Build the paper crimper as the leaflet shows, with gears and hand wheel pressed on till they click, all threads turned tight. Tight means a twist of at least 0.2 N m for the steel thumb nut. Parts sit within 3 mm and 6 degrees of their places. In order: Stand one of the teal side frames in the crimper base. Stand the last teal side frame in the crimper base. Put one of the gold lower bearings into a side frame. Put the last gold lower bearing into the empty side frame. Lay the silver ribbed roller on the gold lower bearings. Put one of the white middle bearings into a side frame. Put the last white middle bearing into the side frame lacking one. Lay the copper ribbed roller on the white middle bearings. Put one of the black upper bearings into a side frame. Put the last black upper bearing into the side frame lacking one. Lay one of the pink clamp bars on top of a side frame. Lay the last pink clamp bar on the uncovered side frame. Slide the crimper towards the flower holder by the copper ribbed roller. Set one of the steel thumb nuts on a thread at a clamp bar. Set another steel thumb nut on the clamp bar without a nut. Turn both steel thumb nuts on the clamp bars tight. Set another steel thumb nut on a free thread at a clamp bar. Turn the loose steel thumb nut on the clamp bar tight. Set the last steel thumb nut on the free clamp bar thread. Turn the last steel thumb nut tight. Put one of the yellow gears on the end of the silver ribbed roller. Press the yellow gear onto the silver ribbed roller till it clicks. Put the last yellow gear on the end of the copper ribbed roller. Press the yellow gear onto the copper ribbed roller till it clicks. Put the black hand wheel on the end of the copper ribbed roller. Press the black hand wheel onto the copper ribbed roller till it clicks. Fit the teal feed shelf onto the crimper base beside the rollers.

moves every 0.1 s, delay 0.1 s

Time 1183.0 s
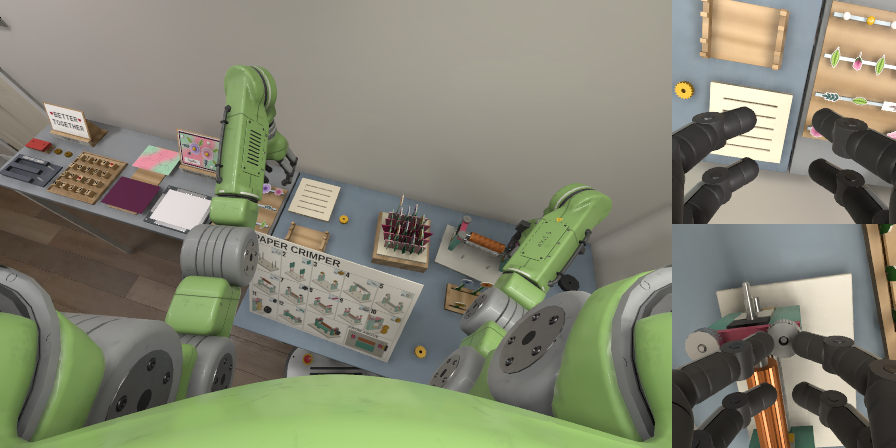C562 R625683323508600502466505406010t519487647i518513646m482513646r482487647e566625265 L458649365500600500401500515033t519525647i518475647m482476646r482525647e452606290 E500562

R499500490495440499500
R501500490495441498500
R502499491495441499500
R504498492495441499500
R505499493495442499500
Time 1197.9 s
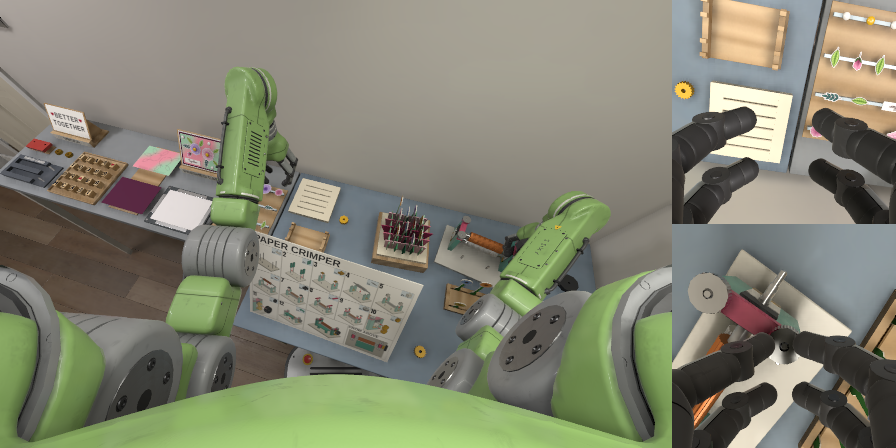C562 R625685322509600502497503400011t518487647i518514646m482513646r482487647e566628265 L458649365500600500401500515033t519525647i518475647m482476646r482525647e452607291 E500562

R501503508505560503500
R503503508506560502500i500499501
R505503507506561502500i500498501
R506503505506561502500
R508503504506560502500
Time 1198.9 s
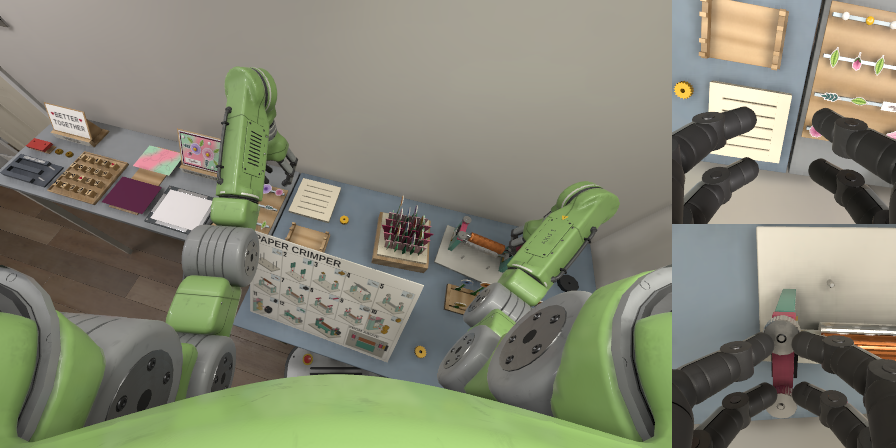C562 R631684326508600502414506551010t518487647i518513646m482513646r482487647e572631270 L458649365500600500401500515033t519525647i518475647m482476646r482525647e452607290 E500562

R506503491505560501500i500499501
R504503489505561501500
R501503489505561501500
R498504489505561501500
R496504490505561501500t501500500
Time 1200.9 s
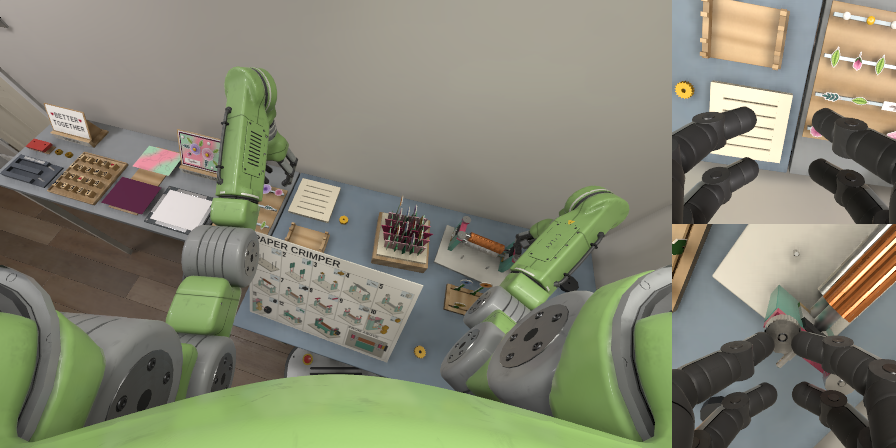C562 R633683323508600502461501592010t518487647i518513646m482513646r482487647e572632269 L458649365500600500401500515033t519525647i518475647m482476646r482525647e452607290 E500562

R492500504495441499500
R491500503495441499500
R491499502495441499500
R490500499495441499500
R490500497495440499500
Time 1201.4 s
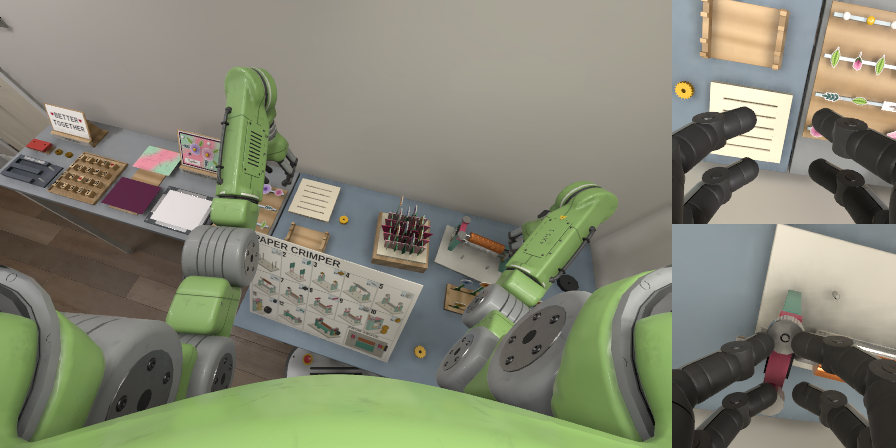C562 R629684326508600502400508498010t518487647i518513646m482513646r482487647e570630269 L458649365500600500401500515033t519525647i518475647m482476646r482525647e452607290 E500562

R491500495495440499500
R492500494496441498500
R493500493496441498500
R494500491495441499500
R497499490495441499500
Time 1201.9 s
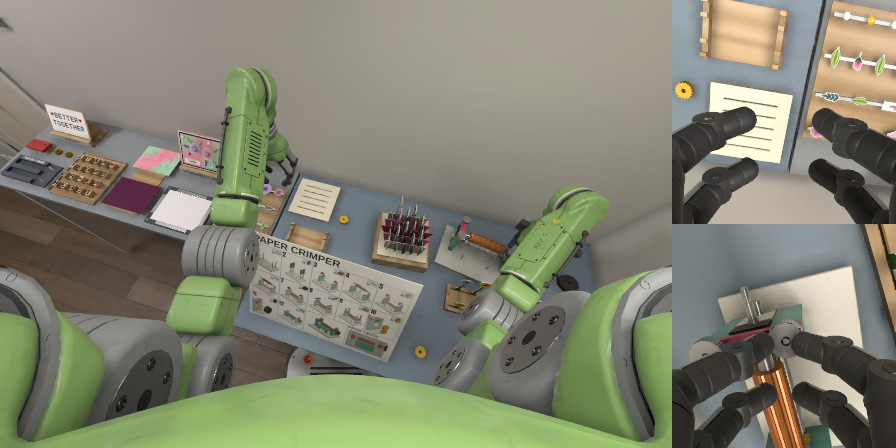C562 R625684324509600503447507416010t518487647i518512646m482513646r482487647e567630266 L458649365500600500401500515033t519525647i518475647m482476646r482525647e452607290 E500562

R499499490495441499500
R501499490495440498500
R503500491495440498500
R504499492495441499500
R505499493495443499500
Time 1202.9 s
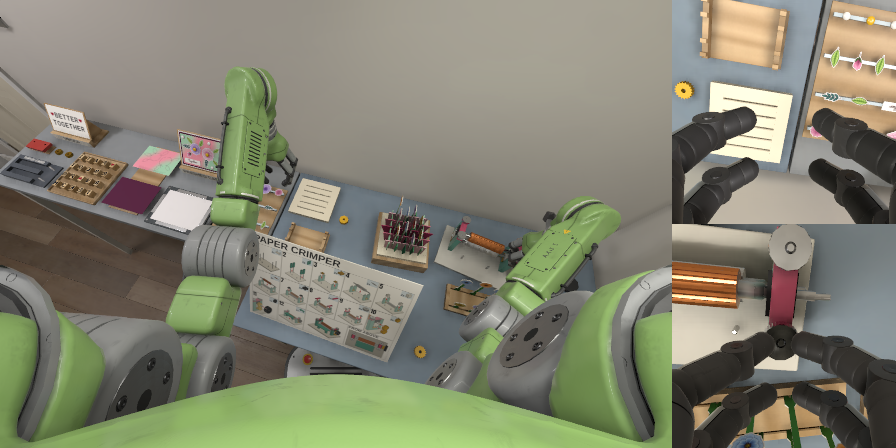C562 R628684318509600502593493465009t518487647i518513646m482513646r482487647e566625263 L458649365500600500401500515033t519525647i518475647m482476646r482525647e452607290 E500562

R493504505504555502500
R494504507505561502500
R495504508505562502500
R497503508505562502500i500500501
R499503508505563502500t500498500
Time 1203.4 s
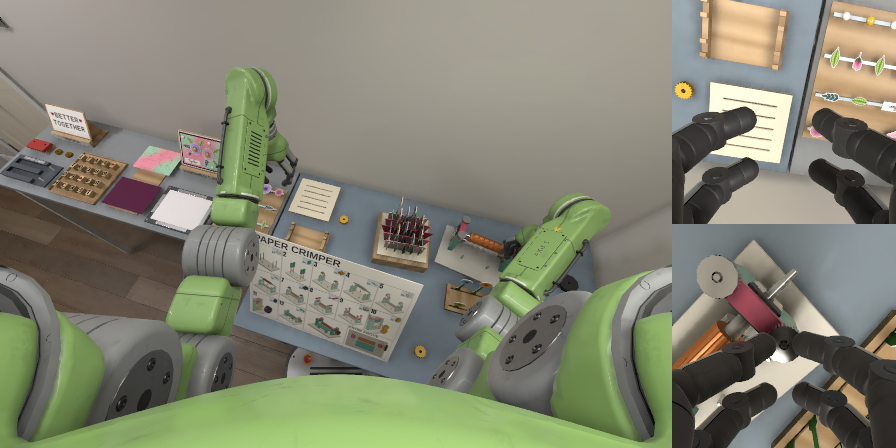C562 R625685321509600503527500404010t518488646i518514646m482513646r482487647e566628264 L458649365500600500401500515033t519525647i518475647m482476646r482525647e452607291 E500562

R501503508505563502500
R502502508506560502500i500499501
R502500507505550502500t500501500
R502498505504539502500t500501500
R501498503503522501500
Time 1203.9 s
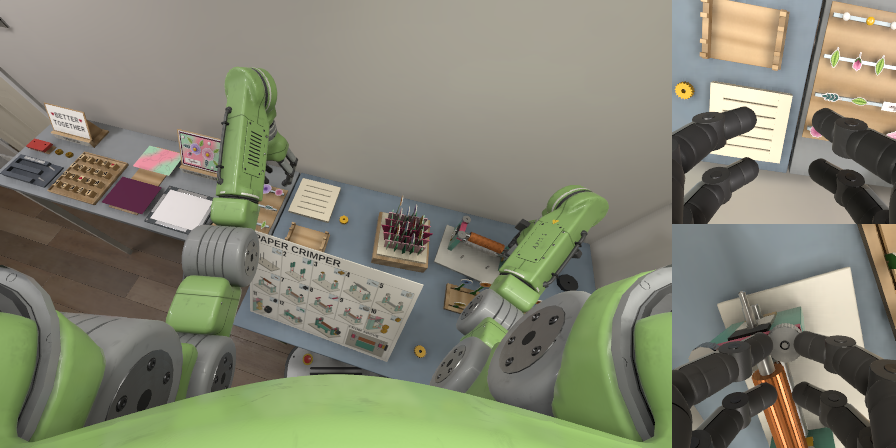C562 R626684325509600502425508434011t518487646i518514647m482513646r482487647e569630268 L458649365500600500401500515033t519525647i518475647m482476646r482525647e452607291 E500562

R500499501501509500500i500498500
R499499500i500497499
Ri500496499
R499500500501498500500
R498502499500490500500
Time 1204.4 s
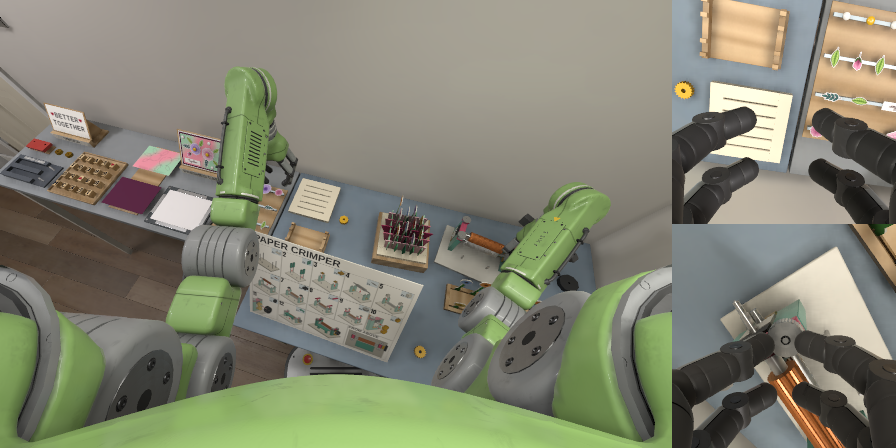C562 R626684325509600502417508445012t518487646i518515648m482513646r482487647e569630268 L458649365500600500401500515033t519525647i518475647m482476646r482525647e452607290 E500562

R498505498499486500500i500496498
R500505499500501500500i500496498
R503504501502522500500i500496499
R507503503504542501500i500496500
R509502503505554501500
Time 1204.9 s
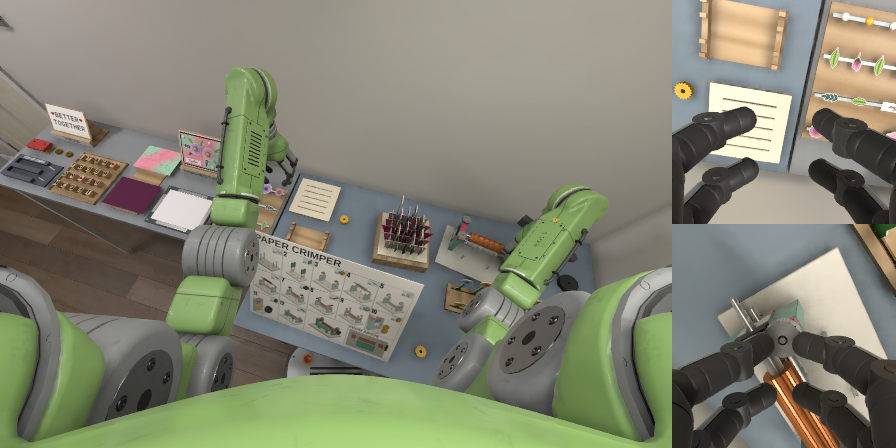C562 R627685326509600502416508447010t518487646i518513646m482513646r482487647e569631269 L458649365500600500401500515033t519525647i518475647m482476646r482525647e453607291 E500562

R510503501506560501500
R510503499506561501500
R510503496506561501500
R510503494506561501500
R508503492505562501500i500499501
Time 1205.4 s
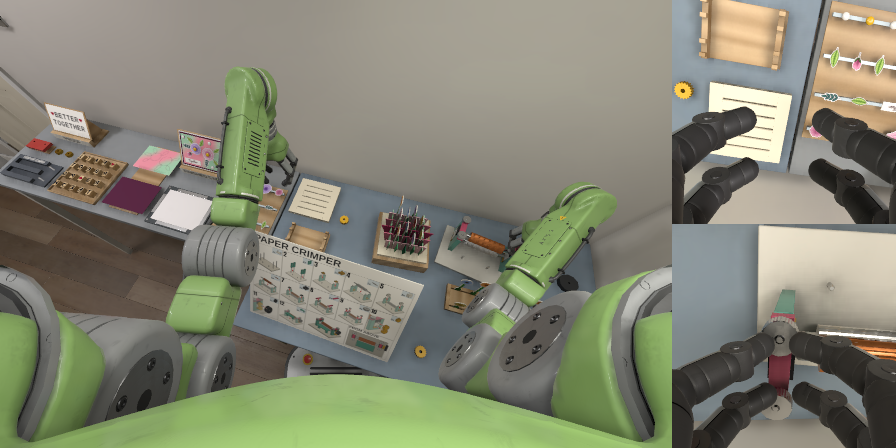C562 R631684326508600502417506556008t518487646i518511646m482513646r482487647e573632270 L458649365500600500401500515033t519525647i518475647m482476646r482525647e453607290 E500562

R506503490505562501500
R504503489505561501500i500500501
R501503488506561501500
R499504489505562501500i500501501
R496504489505562502500
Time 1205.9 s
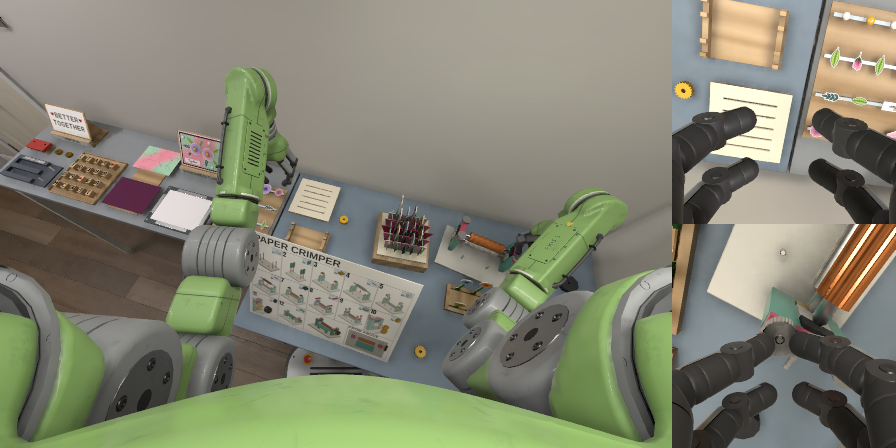C562 R633684321509600503513496599008t518488646i518511647m482513646r482487647e572635268 L458649365500600500401500515033t519525647i518475647m482476646r482525647e452607290 E500562

R494504491505562502500t501499501
R493504492505560501500i500501500
R493503495504551501500i500501500
R494501497503536501500
R498499499501509500500t501498502
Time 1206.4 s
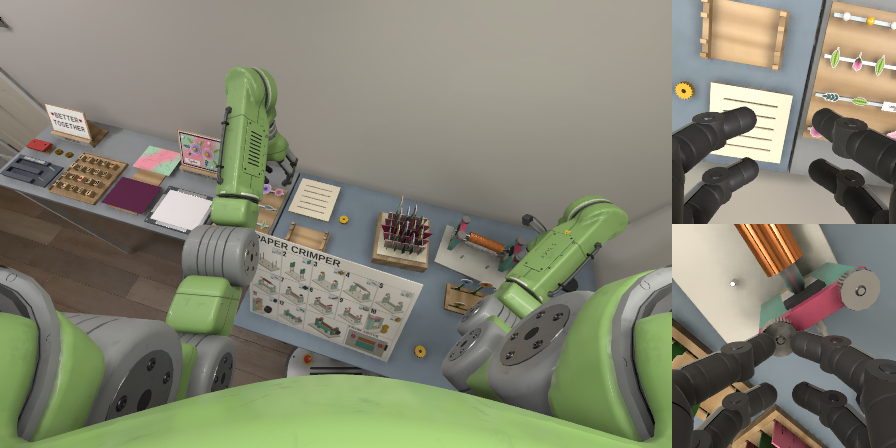C562 R631684318508600503587492548008t518488646i518512647m482513646r482487647e570637266 L458649365500600500401500515033t519525647i518475647m482476646r482525647e452607291 E500562

R501498501498482499500
R504497503496460499500
R505498504496447499500
R505498505496442498500
R503498506495440498500
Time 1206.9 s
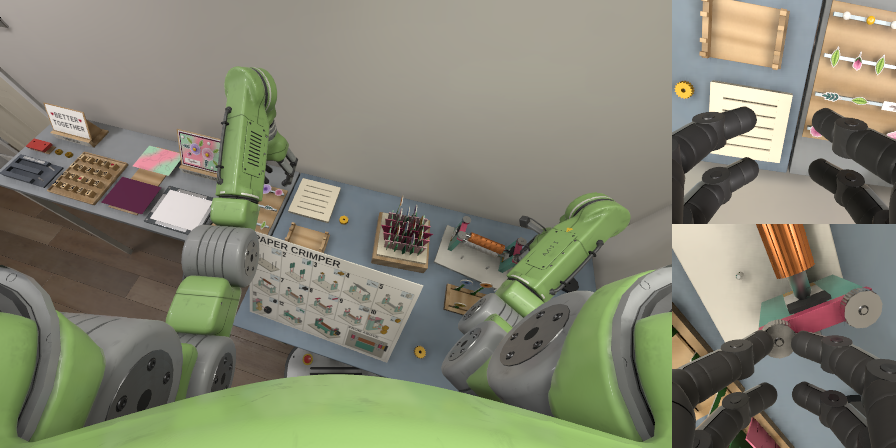C562 R632684319508600503555494583010t519486648i518513647m482513646r482487647e571635267 L458649365500600500401500515033t519525647i518475647m482476646r482525647e452607290 E500562

R501499508495440498500t499500499
R499499509495441498500t499501499
R497499508495441498500
R495499507495440499500
R493499505495441499500
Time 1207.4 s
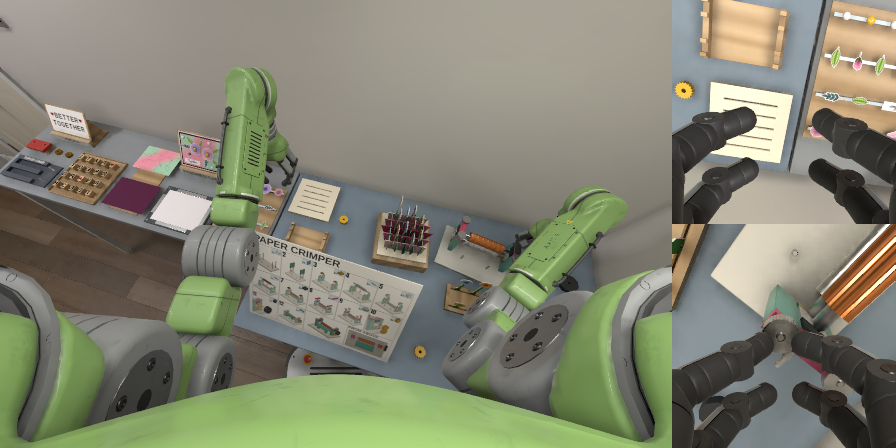C562 R633684324509600502461501592010t518487647i518513647m482513646r482487647e572633269 L458649365500600500401500515033t519525647i518475647m482476646r482525647e452607290 E500562

R492499504495441499500
R491499503495441498500i500500499
R490500502496440498500i500499499
R490500499496440499500i500499499
R491500497495441499500
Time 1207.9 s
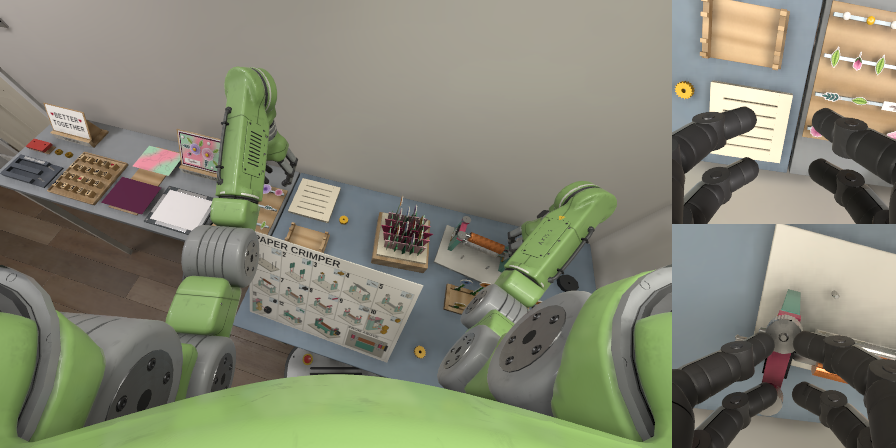C562 R629684326509600502401508508011t518487647i518514647m482513646r482487647e570632269 L458649365500600500401500515033t519525647i518475647m482476646r482525647e452607290 E500562

R492499496495441498500
R492500494495441498500
R494500492495441498500
R495500491495441499500
R497500491495441499500
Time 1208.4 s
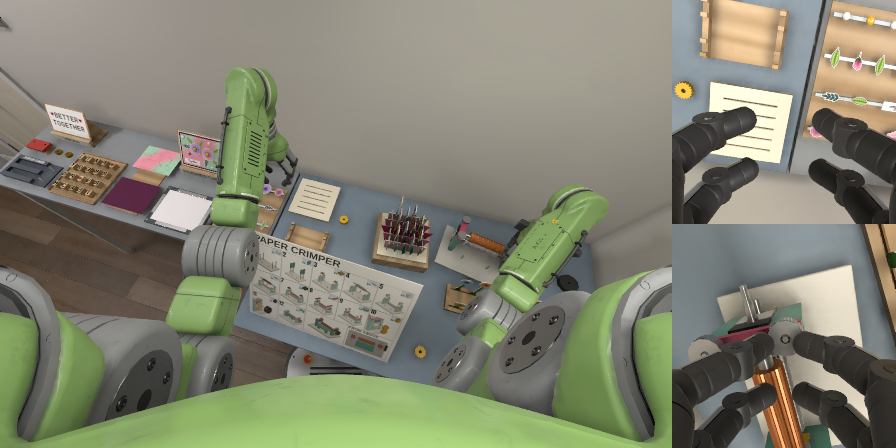C562 R625684324509600502456506411010t518487647i518513646m482513646r482487647e567630266 L458649365500600500401500515033t519525647i518475647m482476646r482525647e452607290 E500562

R498499490495440499500
R500499490495440499500
R502499490495441498500
R505499492495441498500
R506499493495442499500
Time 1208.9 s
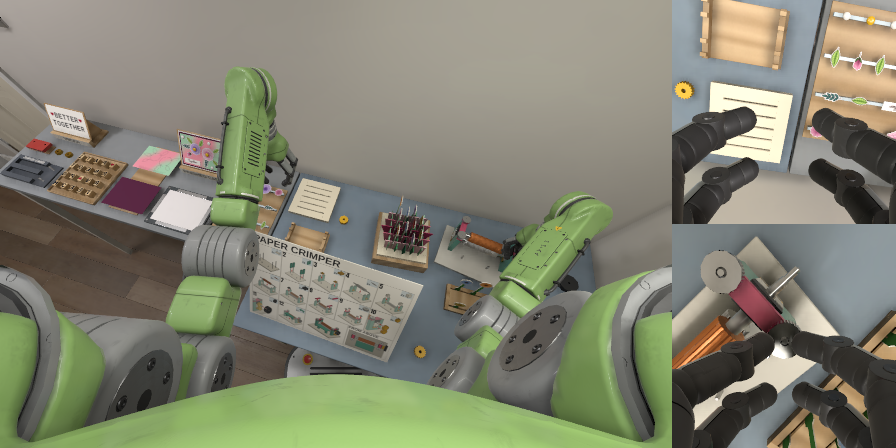C562 R625684319509600502559497419010t518487647i518513646m482513646r482487647e565628263 L458649365500600500401500515033t519525647i518475647m482476646r482525647e452607290 E500562

R505501495496451499500
R504503496498466499500
R500503498500492500500e500495500 Le500501501
R496504500501517500500
R494504502502537501500
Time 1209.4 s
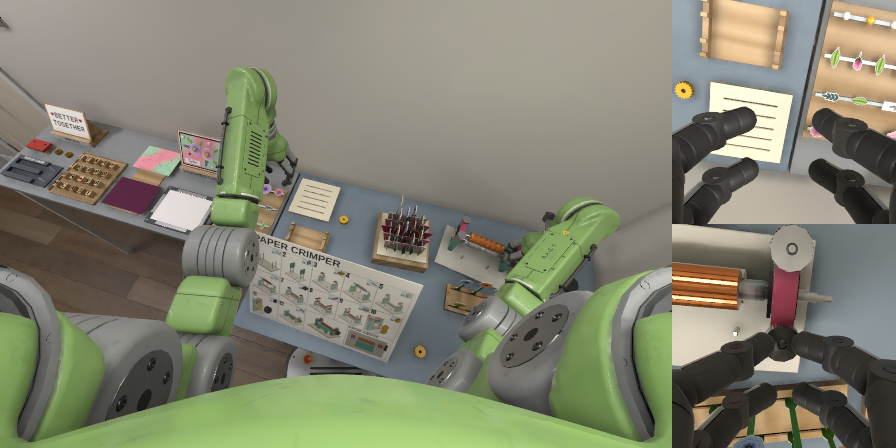C562 R627685318508600503594493465010t518487647i518513646m482513646r482487647e566626263 L458650365500600500401500515033t519525647i518475647m482476646r482525647e452607290 E500562

R494503503504548501500
R494503505504553502500i500499500
R495503506504555502500t501499500
R496503507504555502500
R497503507505554502500t501498500
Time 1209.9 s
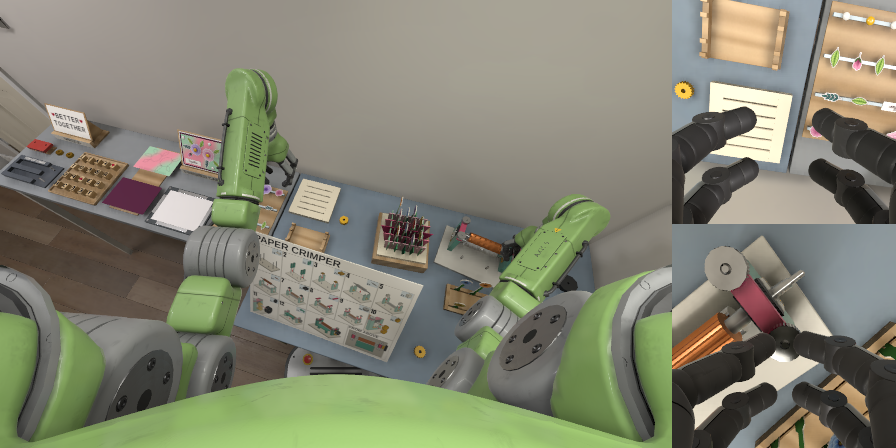C562 R625686321509600502530500405010t518488646i518514646m482513646r482487647e566629264 L458650365500600500401500515033t519525647i518475647m482476646r482525647e452608291 E500562

R498503507505554502500t500499501i500498500
R498503507505554502500
R499502508505555502500
R500502508505555503500t500501500i500497500
R501502508505554503500i500496500
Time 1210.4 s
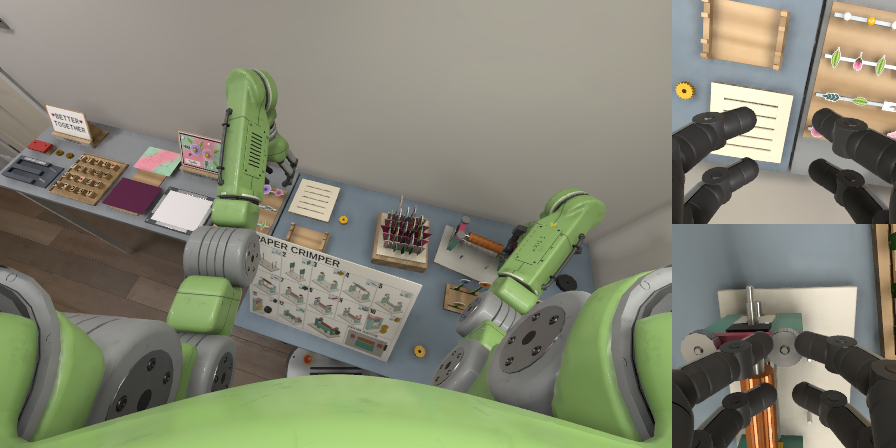C562 R626686325510600502438508422013t519486647i518515646m482513646r482487647e568631268 L458650365500600500401500515033t519525647i518475647m482476646r482525647e452608291 E500562

R503503507505552502500
R504499505505545501500i500496501
R504497503504534501500
R503498502503519501500
R502498500502508500500
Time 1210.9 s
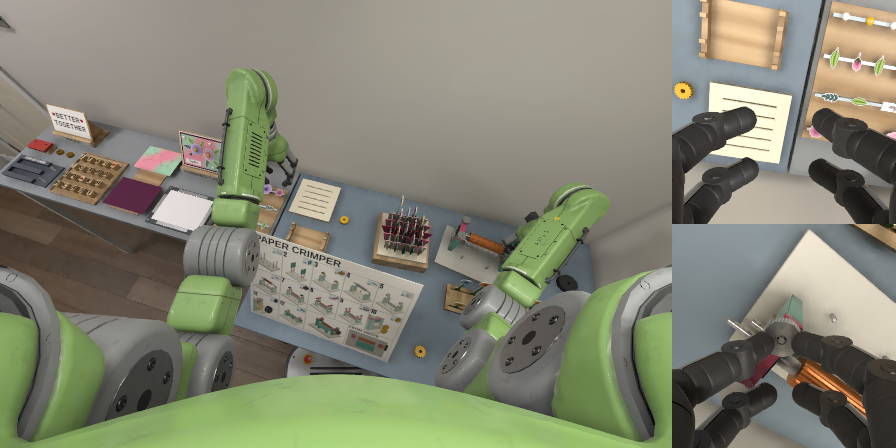C562 R628685326508600502401508487010t519487647i518513647m482513646r482487647e570631269 L458650365500600500401500515033t519525647i518475647m482476646r482525647e452608291 E500562

hold
Ri500497499
R499500498501500500500t500498499i500499498m500502500r500498500
R500499498505500502500t500493500i500505498m500508500r500492500
R500498497510499503500t500489500i500511498m500511500r500489500
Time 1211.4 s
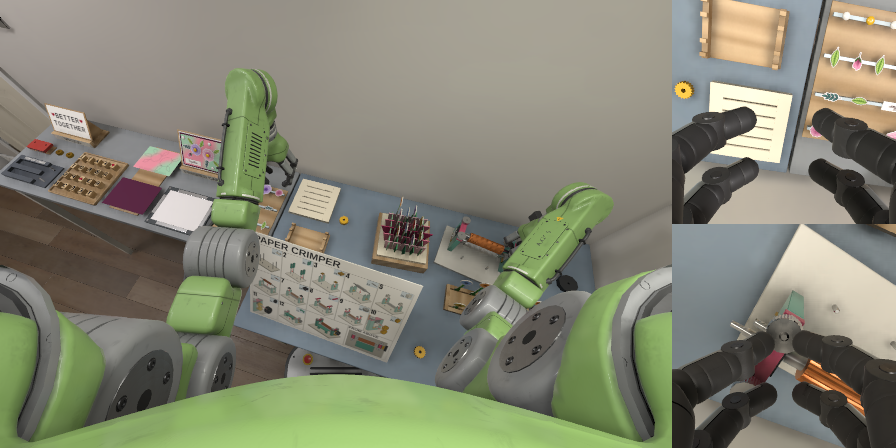C562 R628685326508600503401509490010t519487647i518513648m482513646r482487647e570631269 L458650365500600500401500515033t519525647i518475647m482476646r482525647e452608290 E500562

R500497496513499504500
R500497495514500504500i500507500
R500497496514500504500i500503501
R500498496514499504500
R500498496514499504500
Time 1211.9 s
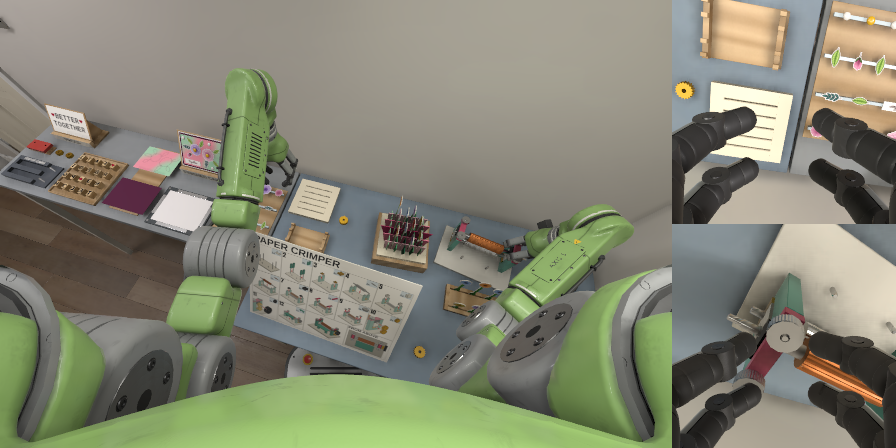C562 R628684325501597524401504491032t519476647i518524646m482524647r482476647e568634262 L458650365500600500401500515033t519525647i518475647m482476646r482525647e452608290 E500562

R500499497513499504500
R499503498508500503500e499508494
R499506499
R499507499
R499505499
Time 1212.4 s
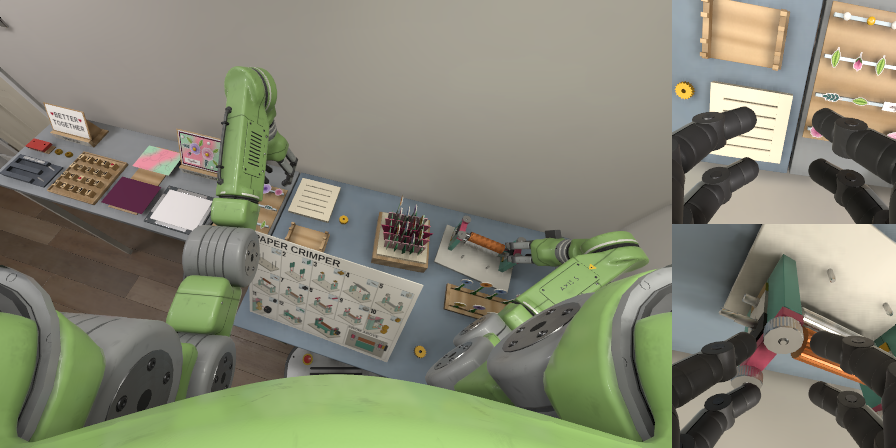C562 R628684325496591541400500490032t519476647i518524647m482524647r482476647e567636258 L458649365500600500401500515033t519525647i518475647m482476646r482525647e452607291 E500562

R499503499
R500501499
Re500509500
Re500510500
R499499499
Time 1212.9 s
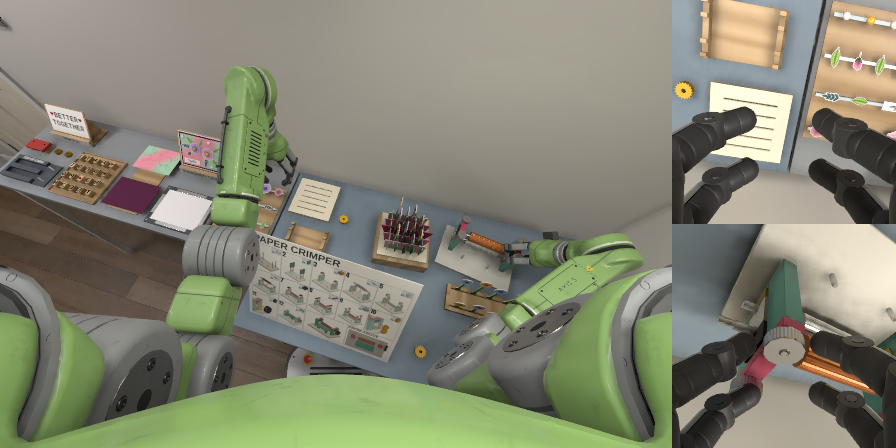C562 R629686325496591541400500490032t519476647i518524647m482524647r482476647e567637258 L458649365500600500401500515033t519525647i518475647m482476646r482525647e452607291 E500562

hold
hold
hold
R498498500
hold
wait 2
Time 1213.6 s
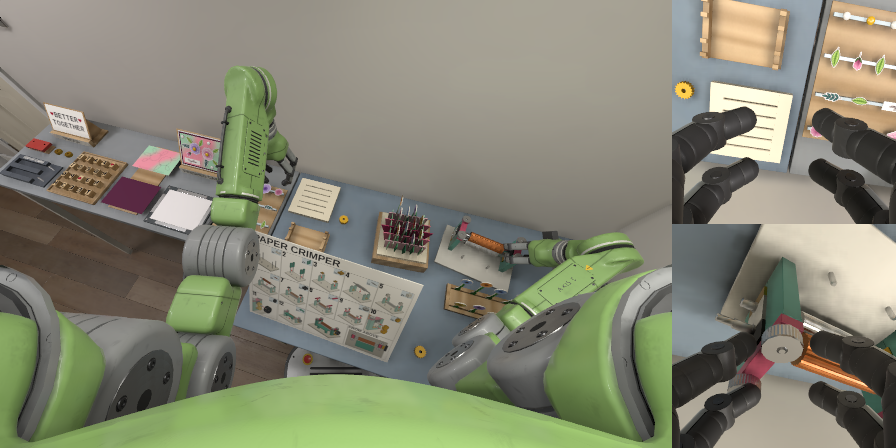C562 R628685325496591540400500490032t519476647i518524647m482524647r482476647e567637258 L458649365500600500401500515033t519525647i518475647m482476646r482525647e452607291 E500562

Rt500506500i500495500m500495500r500505500
hold
Rt500506500i500495500m500495500r500505500
Rt500506500i500495500m500495500r500505500
Rt500501500i500495500m500495500r500505500
Rt500500499i500495500m500495500r500505500
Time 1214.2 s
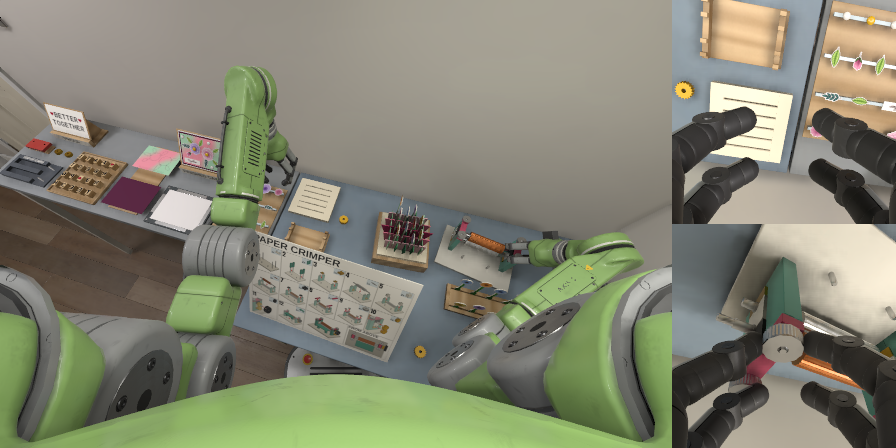C562 R628685325496591541400500490020t519482647i518518647m482517647r482483647e567637258 L458649365500600500401500515033t519525647i518475647m482476646r482525647e452607291 E500562

Ri500500499m500495500r500505500
Rm500495500r500505500
Rm500495500r500505500
Rm500495500r500505500
Rm500495500r500505500
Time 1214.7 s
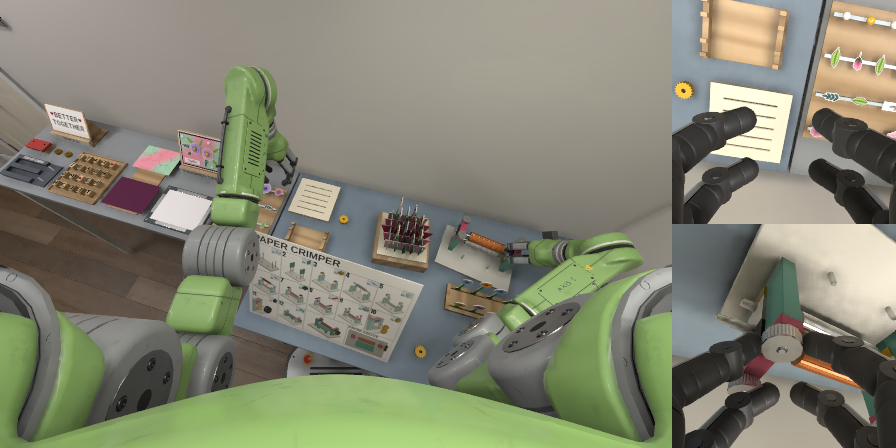C562 R628685325496591540400500490022t519481647i518519646m482510647r482490647e567637258 L458649365500600500401500515033t519525647i518475647m482476646r482525647e452607290 E500562

Rm500495500r500505500
Rt500507498i500491497m500491496r500510496
Rt500522490i500470485m500471481r500529481
Rt500534480i500455469m500457463r500543463
Rt500537476i500452463m500455458r500545457
R500498499500504500500i500452464m500455459
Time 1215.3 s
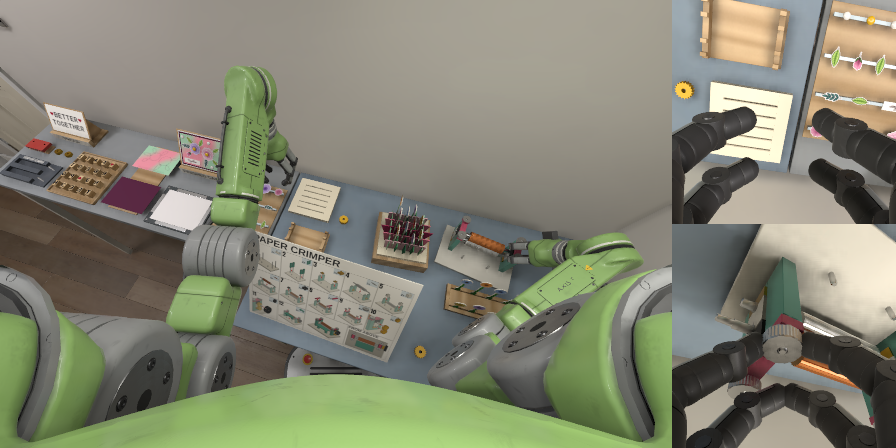C562 R628686325496591541400500490016t519484646i518516645m482505645r482496645e566637258 L458649365500600500401500515033t519525647i518475647m482476646r482525647e452607290 E500562

R500498499500512500500r500545459
R500498498500517500500
R500498498500519500500
R501498499500519500500
R500497498500519500500
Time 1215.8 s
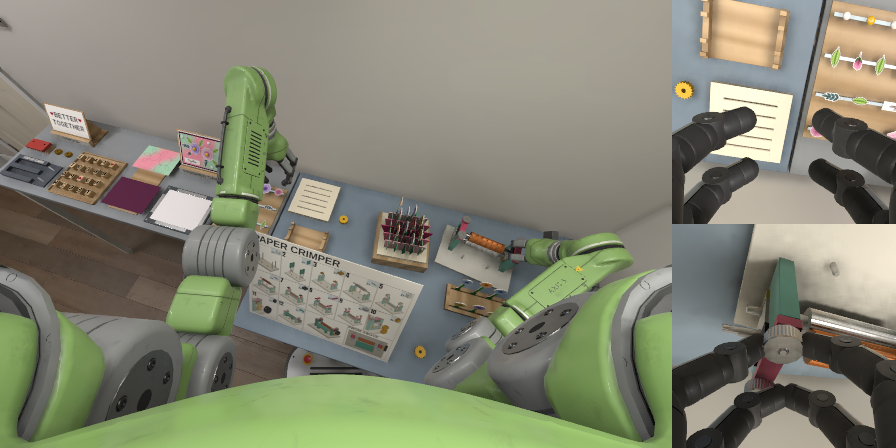C562 R629686325505591540401499515016t519484645i518516645m482505645r482496645e563638256 L458649365500600500401500515033t519525647i518475647m482476646r482525647e452607290 E500562

R500497498500520500500
R501498498500520500500
R500497498500519499500
R500497498500519499500
R500497498500520500500
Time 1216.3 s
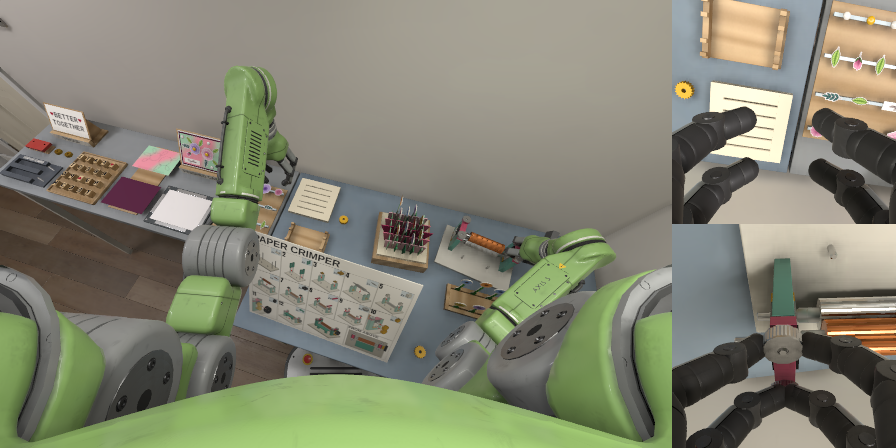C562 R630686325519591536412500547016t518484645i518516645m482505645r482496645e559640254 L458649365500600500401500515033t519525647i518475647m482476646r482525647e452607290 E500562

R501497498500520500500
R500497498500517500500
R500497498500512500500
R500497498500509500500
R500497498500508500500
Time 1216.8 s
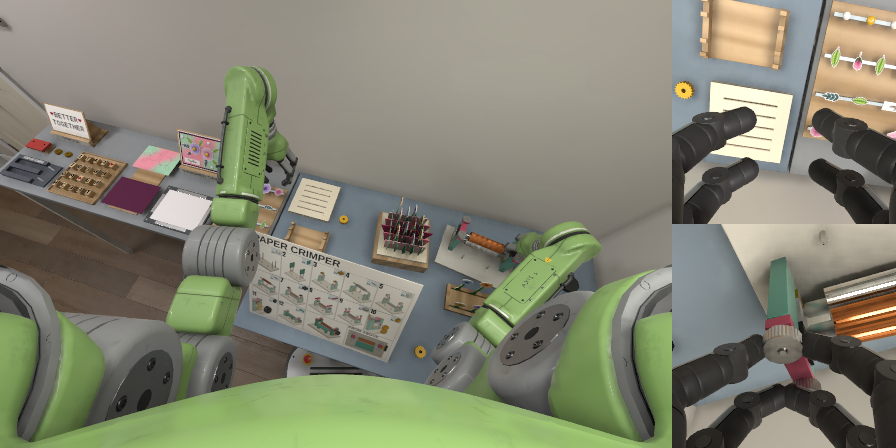C562 R631686324528591530428500569016t518484645i518516645m482505645r482496645e557640254 L458649365500600500401500515033t519525647i518475647m482476646r482525647e452607290 E500562

R499497498499507500500
R499497499499507500500
R499499499500499500500
R499499499501497500500
hold
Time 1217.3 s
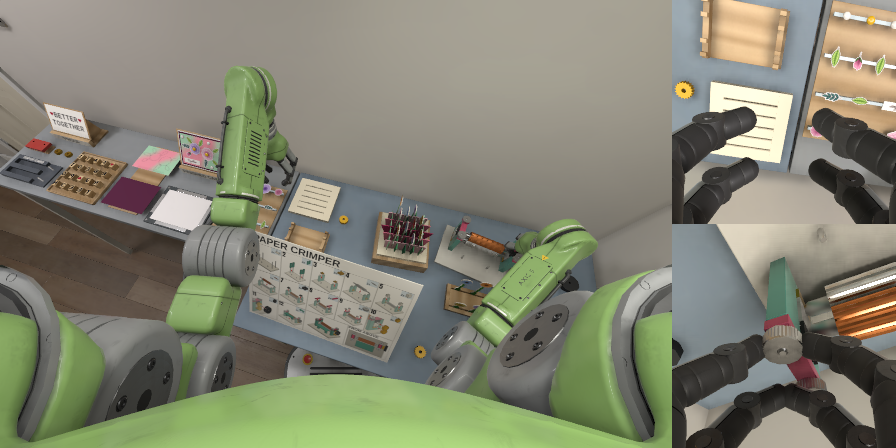C562 R631686324529591529431500572016t518484645i518516645m482505645r482496645e557640254 L458649365500600500401500515033t519525647i518475647m482476646r482525647e452607290 E500562

hold
hold
R499498498499500500500t501530483i499459474m500461470r500538470
R499497498499498500500t500512495i500482493m500483491r500517491
R499497498500497500500t500499500i500499500m500500501r500500501
R499498498500495500500t500499500i500501500m500501500r500499500
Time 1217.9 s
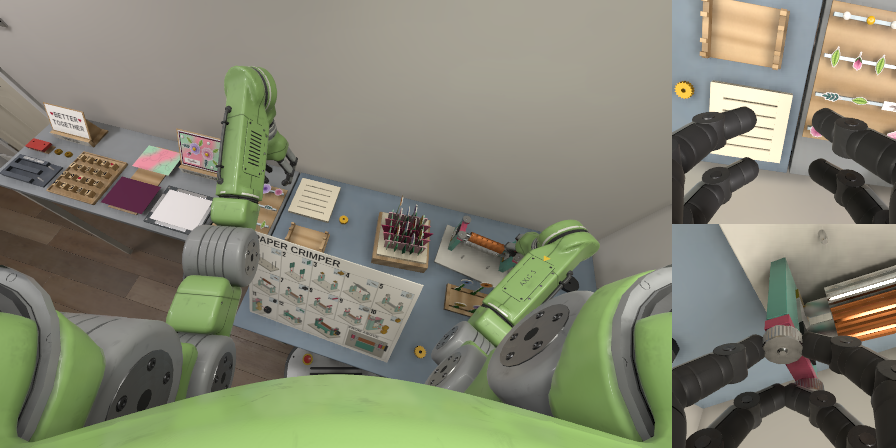C562 R631685324528591529429500570018t517482646i518517645m482506646r482495646e557640254 L458649365500600500401500515033t519525647i518475647m482476646r482525647e452607290 E500562

R499498498500491500500t500499500i500501500m500501500r500499500
R499499499500488500500t500498500i500501500m500501499r500499499
R498499500500486500500t500495500i500503500m500505500r500495500
R498500500500487500500t501493500i500507500m500514500r500486500
R499500499500492500500i500508501m500515501r500485501
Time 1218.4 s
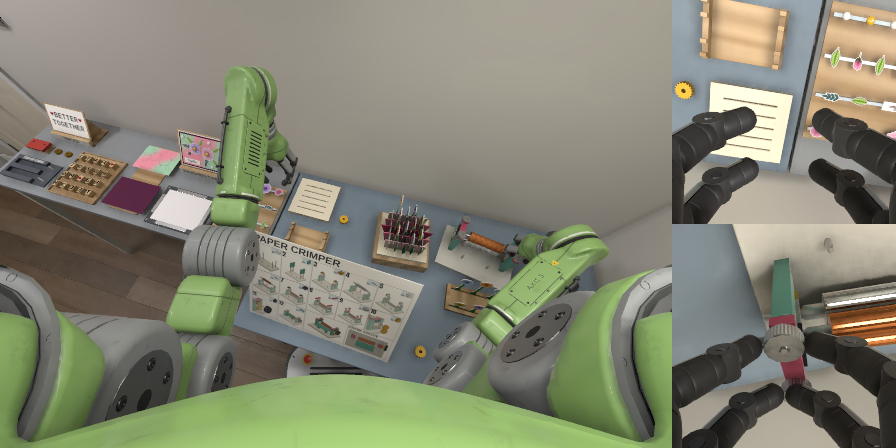C562 R631685324522591534417500556026t517478646i518521646m482510646r482491646e558640254 L458649365500600500401500515033t519525647i518475647m482476646r482525647e452607291 E500562

Rt501498501i500504501
Rt500501501i500499501
Rm500503500r500497500
R499499500t500501500i500498500
hold
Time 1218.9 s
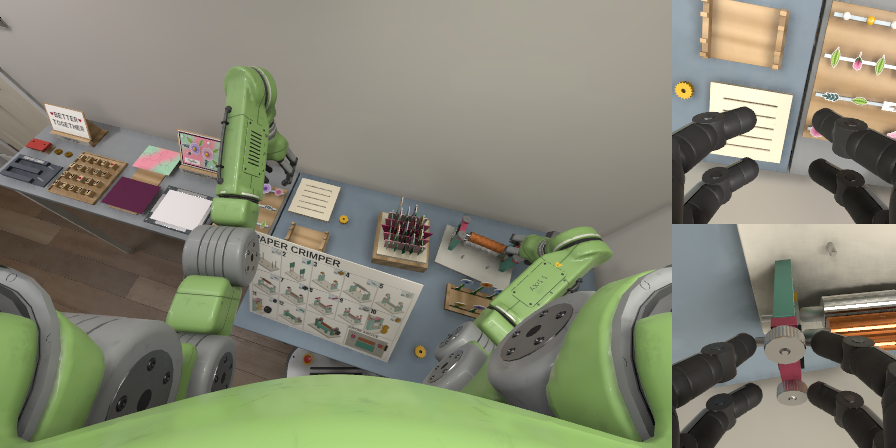C562 R631685324521591535414500552032t518476647i518524647m482524646r482477646e558640254 L458649365500600500401500515033t519525647i518475647m482476646r482525647e452607291 E500562

R499499500500499500500
R499499500
R499499500
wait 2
Rt500503500i500496500m500498500r500502500
Rt500505500i500494500m500496500r500505500
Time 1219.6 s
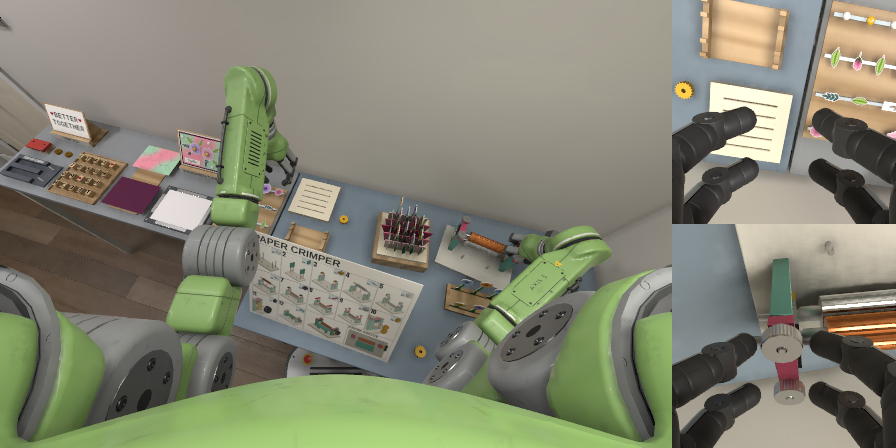C562 R631685325521591535414500551031t518477647i518523647m482524646r482476646e559640255 L458649365500600500401500515033t519525647i518475647m482476646r482525647e452607291 E500562

Rt500505500m500496500
Rt500505500i500494500m500496500r500505500
Rt501500500i500494500m500496500r500505500
Ri500497500m500496500r500505500
Ri500499499m500496500r500505500
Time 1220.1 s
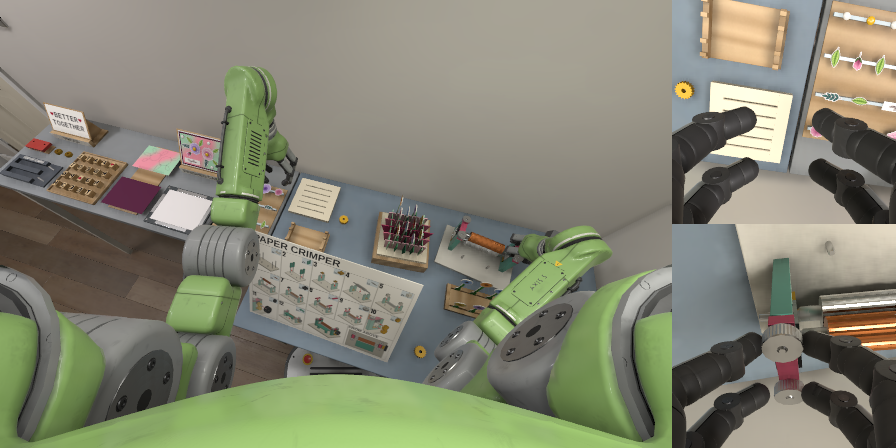C562 R631685325520591535414500551021t519480647i518517648m482518646r482483646e559640255 L458649365500600500401500515033t519525647i518475647m482476646r482525647e452607291 E500562

Rm500496500r500505500
Rt499501500m500496500r500505500
Rm500496500r500505500
Rm500496500r500505500
Rm500496500r500505500
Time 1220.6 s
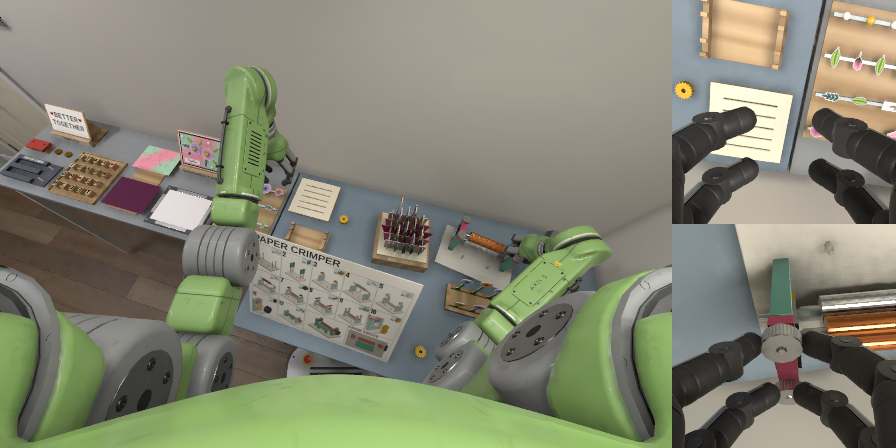C562 R631685325521592535414500551022t518480647i518518647m482513646r482490647e559640255 L458649365500600500401500515033t519525647i518475647m482476646r482525647e452607291 E500562

Rm500496500r500505500
Rm500496500
Rm500495500
Rm500495500
Rt500509497i500488496m500489495r500512494
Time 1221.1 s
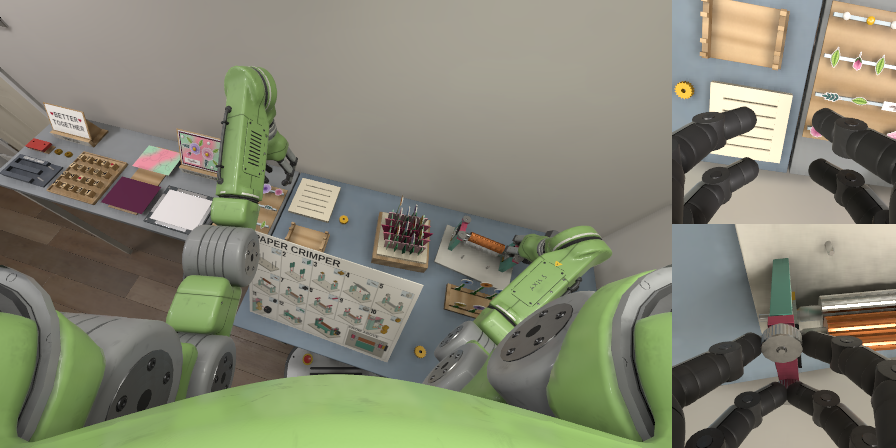C562 R631685325521591535414500551022t518480647i518518647m482508647r482494647e559640255 L458649365500600500401500515033t519525647i518475647m482476646r482525647e452607291 E500562

Rt500524489i500467483m500470480r500532479
Rt500536479i500453466m500456462r500546460
Rt500538475i500450460m500454457r500547454
R499498499500501500500t500537476r500547455
R499498498500508499500
R500498498500515499500t500536477r500547456
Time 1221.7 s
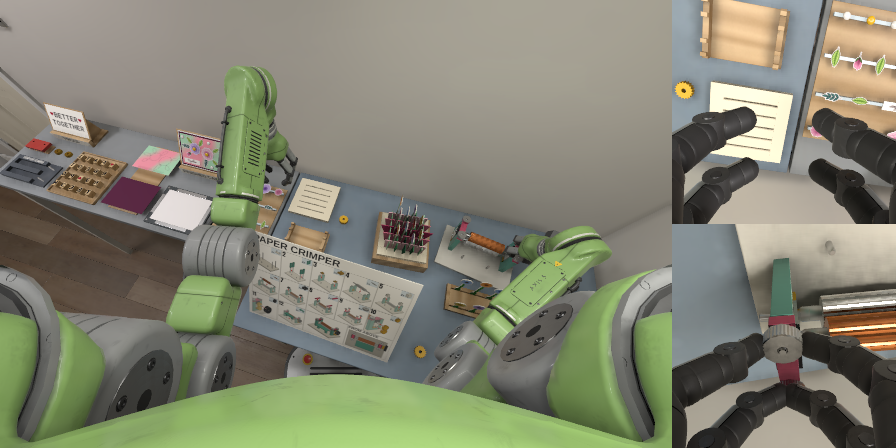C562 R631686325521592534415500553016t518484645i518516646m482505645r482497646e558640254 L458649365500600500401500515033t519525647i518475647m482476646r482525647e452607290 E500562

R500498498500518500500
R500498498500519500500
R500498498500519500500
R500497498500518500500i500451463
R500497498500512500500
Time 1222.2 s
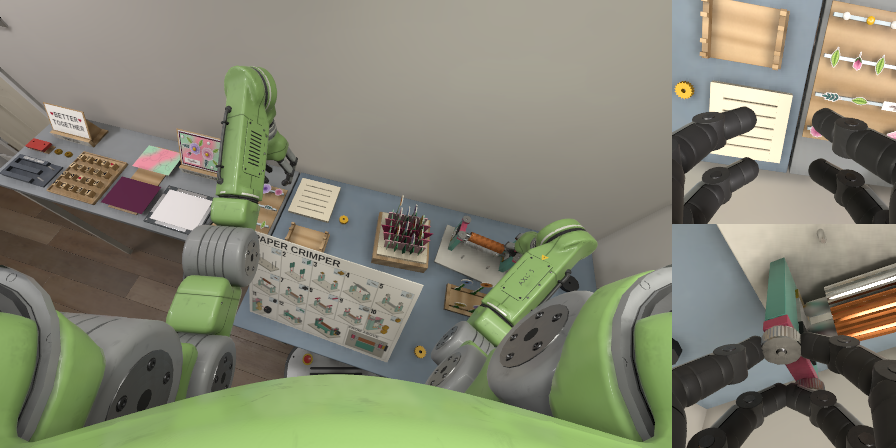C562 R631686324530591527434500575016t516483646i518515645m482505645r482497646e557640255 L458649365500600500401500515033t519525647i518475647m482476646r482525647e452607290 E500562

hold
hold
Rt502530484i499460476m500462472r500539470
Rt501511496i500485494m500485493r500515492
Rt500499500i500500501m500500501r500500501
Rt500499500i500501500m500501500r500499500
